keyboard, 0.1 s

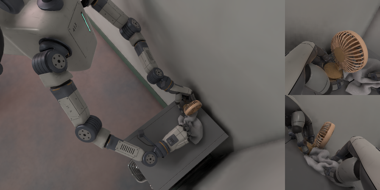R 134 830 186, 57 71 42, 59 -71 39, 0, tips 17 37 125, 16 55 127, 6 45 63, -10 43 56, -22 42 51. L 154 840 275, 25 63 -73, -96 7 -26, 21, tips 18 -22 124, 15 -72 125, 6 -45 63, -10 -43 56, -22 -41 51. Camera 855, -7 92 39, 100 7 0

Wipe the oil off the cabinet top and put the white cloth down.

R> d5 w1 e1 L> x15
